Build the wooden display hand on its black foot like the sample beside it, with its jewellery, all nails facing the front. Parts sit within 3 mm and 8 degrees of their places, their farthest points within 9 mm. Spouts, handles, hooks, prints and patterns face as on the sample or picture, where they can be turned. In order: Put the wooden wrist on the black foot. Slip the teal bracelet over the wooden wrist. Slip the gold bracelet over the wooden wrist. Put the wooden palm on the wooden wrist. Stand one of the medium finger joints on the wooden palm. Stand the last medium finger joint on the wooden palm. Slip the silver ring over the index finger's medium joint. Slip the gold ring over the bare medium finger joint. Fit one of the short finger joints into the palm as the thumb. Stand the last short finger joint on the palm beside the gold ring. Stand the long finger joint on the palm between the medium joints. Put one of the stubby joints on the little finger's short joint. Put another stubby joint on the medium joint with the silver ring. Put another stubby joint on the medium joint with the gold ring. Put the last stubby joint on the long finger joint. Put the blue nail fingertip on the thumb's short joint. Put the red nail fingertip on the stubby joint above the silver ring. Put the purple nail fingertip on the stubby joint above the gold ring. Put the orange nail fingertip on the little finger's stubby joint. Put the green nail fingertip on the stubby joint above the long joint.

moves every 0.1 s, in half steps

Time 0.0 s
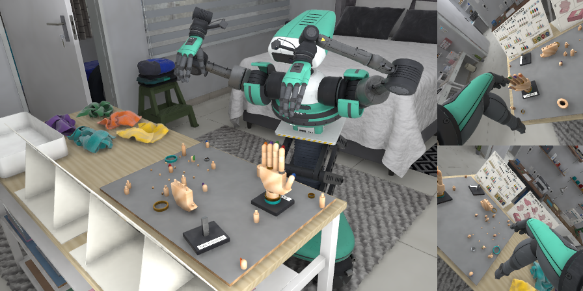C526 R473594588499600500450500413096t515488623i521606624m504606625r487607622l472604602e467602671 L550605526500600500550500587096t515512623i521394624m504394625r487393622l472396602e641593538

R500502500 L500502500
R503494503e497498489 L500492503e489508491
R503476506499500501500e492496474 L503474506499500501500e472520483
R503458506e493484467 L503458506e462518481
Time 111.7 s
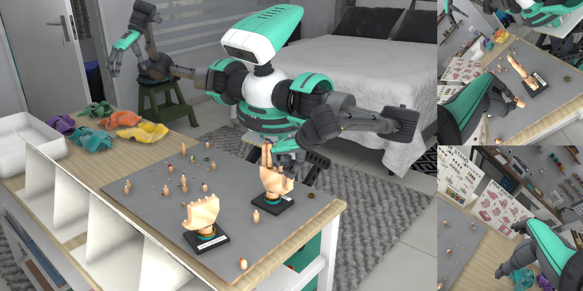C526 R417583575499600501429500430096t515488623i521606624m504606625r487607622l472604602e430600648 L538632467496600505564506423000t515463624i517446626m506455563r490457556l478459551e619612490

L401492460e414480447
L397492467e411474455
L397490472
L394492481
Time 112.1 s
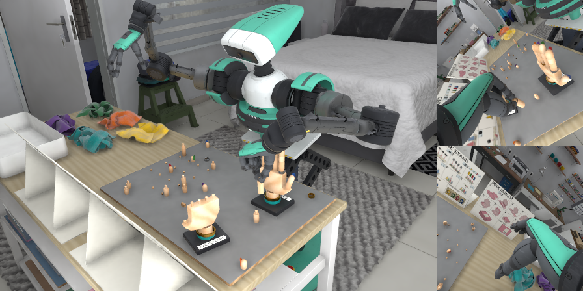C526 R417583575499600501429500430096t515488623i521606624m504606625r487607622l472604602e430600648 L517629461496600505564506423000t515463624i517446626m506455563r490457556l478459551e601607481

L394492486
L393492494
L394492498
L400494501
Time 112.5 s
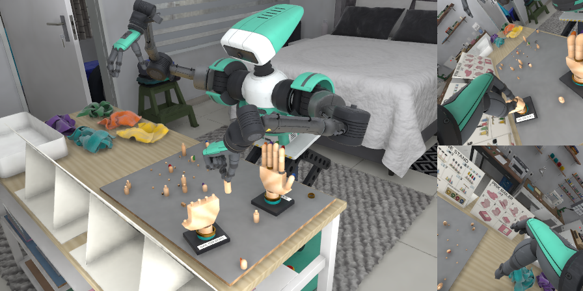C526 R417583575499600501429500430096t515488623i521606624m504606625r487607622l472604602e430600648 L495626460496600505564506423000t515463624i517446626m506455563r490457556l478459551e580605477

L414498501e417480504
L439506501
L463512500
L484516498t501493498i501508497
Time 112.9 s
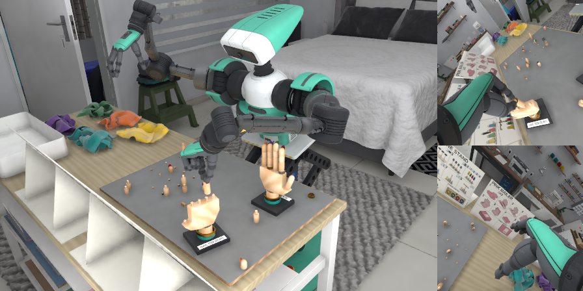C526 R417583576499600501429500430096t515488623i521606624m504606625r487607622l472604602e430600648 L483627460496600505564506423000t515463624i517446626m506455563r490457556l478459551e567603478

L496512499t501495499i500505498r500500501l501500501
Lt501496499m500500502r500501502l501500502
L501504501m500501503r500501503l501501503
Li501504499m500501503r500501503
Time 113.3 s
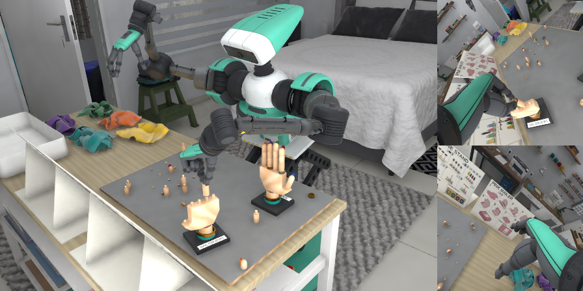C526 R417583575499600501429500430096t515488623i521606624m504606625r487607622l472604602e430600648 L483628460496600505564506423000t516464624i516446626m506456565r490458558l479459552e567603478

Lm500500502l500501502
hold
L501504499500500503500
L501506499
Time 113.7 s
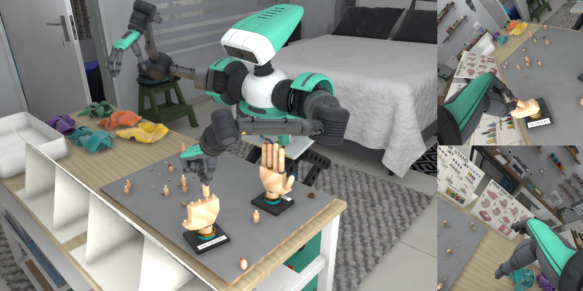C526 R417583575499600501429500430096t515488623i521606624m504606625r487607622l472604602e430600648 L483629460495600505564507423000t516464624i517445626m506456567r490458560l479460554e567603477

L501508499500500503500
L501510499
L500510500
L500510500
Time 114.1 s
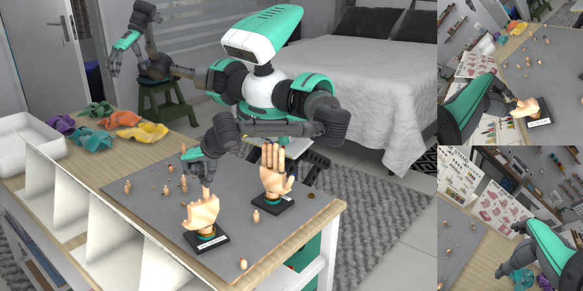C526 R417583576499600501429500430096t515488623i521606624m504606625r487607622l472604602e430600648 L483630459494600505564507423000t516463624i517445626m506456567r490458560l479460554e568604477

L501512501t500496499i501506498m500500501
L500516500t500495499i501507498
L500502500t500494498i501508497m500500499l500499499
Lr499500499
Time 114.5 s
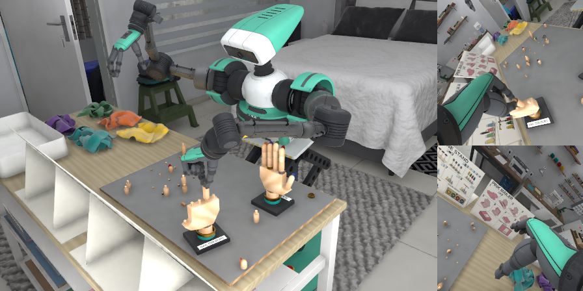C526 R417583576499600501429500430096t515488623i521606624m504606625r487607622l472604602e430600648 L483630459494600505564507423000t516464624i517446626m506456567r490458560l478459554e568605477

Lt501493498m500500498r499500498l500499499
Li501506498
Lm500500499l500500499
hold
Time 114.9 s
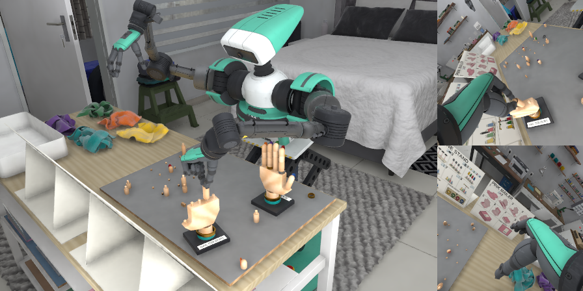C526 R417583575499600501429500430096t515488623i521606624m504606625r487607622l472604602e430600648 L483630459494600505564507423000t516464624i517446626m506456566r490458558l478459553e568605477

hold
L500506500t500494498l501500500
L500512500
L500518500501500499500
L500522500t501492498i501508497
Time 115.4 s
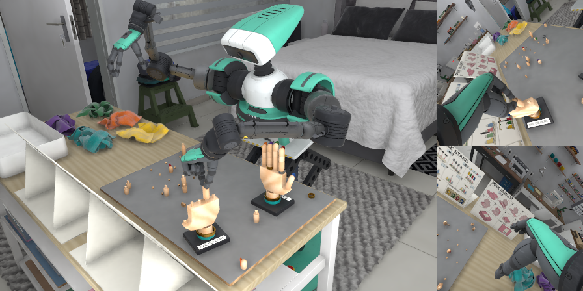C526 R417583576499600501429500430096t515488623i521606624m504606625r487607622l472604602e430600648 L483631460494600505564508423000t515463624i517446626m506456565r490458558l478459553e568605477

L500528497t501491498i501509497m500500499r500499499
L500530497501500499500t502490497i502510496m500500498l500500499
Lt502489497i502512496r500499498l500499499
Lt502488496i502514495m500499498l500499499
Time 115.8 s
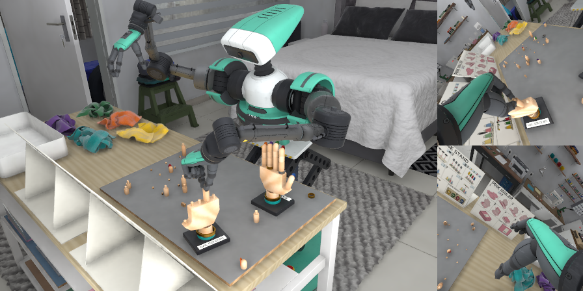C526 R417583576499600501429500430096t515488623i521606624m504606625r487607622l472604602e430600648 L483633459494600506564508423000t515462624i517446626m506456564r490457557l478459552e568606477

L501510499i502514494
L501500499
Lt503488496
L500500500
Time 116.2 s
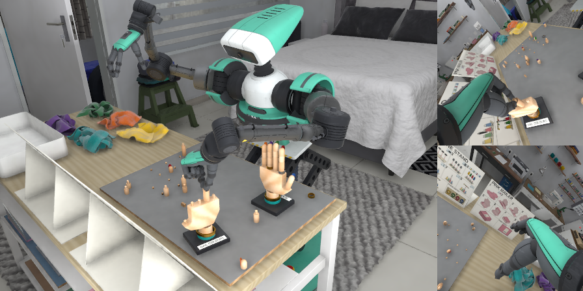C526 R416583575499600501429500430096t515488623i521606624m504606625r487607622l472604602e430600648 L483633459495600506564508423000t516462624i516447625m506455563r490457556l478458551e568606477

Lt501492497i501509497
Lt501495498i501505498
Lt500496499i500504499m500500501
Lt500498500i500502500
Lt501500500i500500499m500500499
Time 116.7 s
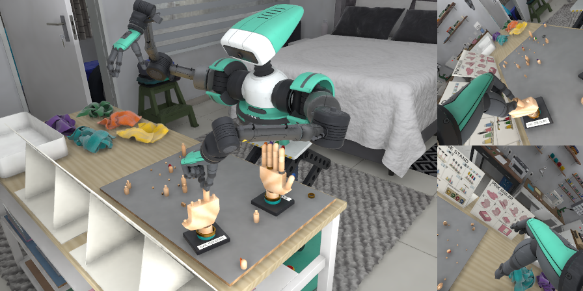C526 R417583575499600501429500430096t515488623i521606624m504606625r487607622l472604602e430600648 L483632459495600506564508423000t516464624i516446626m506455563r490457556l478458551e568606477

Lt500501500i500499499m500500499
Lt500501499i500499499
Lt500502500i500498500
Lt500506500i499493500m500500502r500501501l500501501
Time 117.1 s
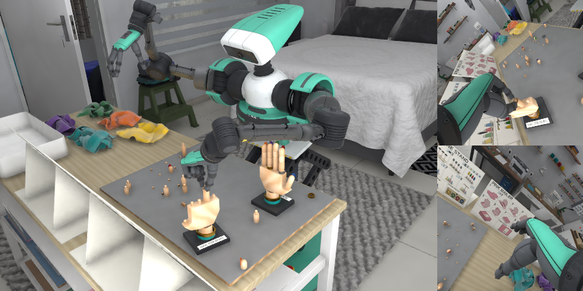C526 R417583575499600501429500430096t515488623i521606624m504606625r487607622l472604602e430600648 L483632459495600506564508423002t516466624i516444625m506455563r490457556l478458551e568606477

Lt500511500i499488500m500502504r500502504l500500503
Lt500509500i499489500m500502508r500501503l500501504
Lm500501504r500501506l501503504
Li500497500m500500502r500501505l501502504
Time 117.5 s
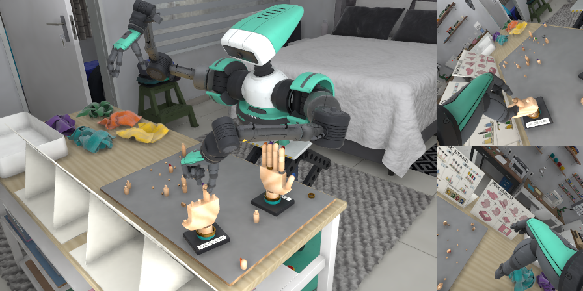C526 R417583575499600501429500430096t515488623i521606624m504606625r487607622l472604602e430600648 L483632459495600506564508423016t516475624i515432625m507456569r490459562l478461556e568606477

Lm500500502r500501505l501501503
Lr500500502
Lm500500502r500500502l501500502
L500496500m500500502
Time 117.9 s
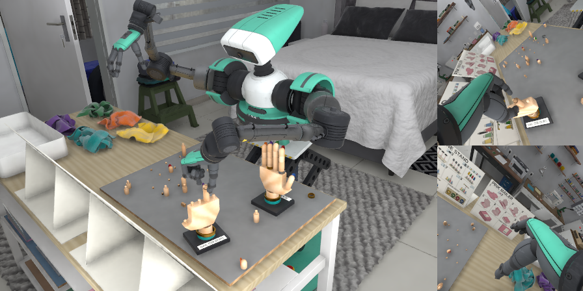C526 R417583575499600501429500430096t515488623i521606624m504606625r487607622l472604602e430600648 L483632459495600506564508423017t516476624i515431625m507457571r490460566l479461559e568606477

L500476500m500500502
L497458508500498500500m500500502
L488464540500496500500m500500502
L477486573500494500500e516484499
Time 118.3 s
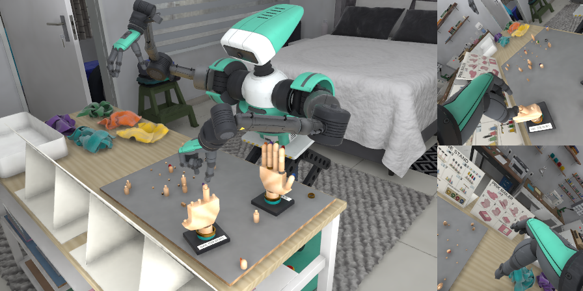C526 R417583575499600501429500430096t515488623i521606624m504606625r487607622l472604602e430600648 L482626464495600506565508425017t516476624i515431625m507457574r490460566l479461560e567604477

L468512593500494500500
L467532600500494500500
L467544600501492499500
L467544600501492499500
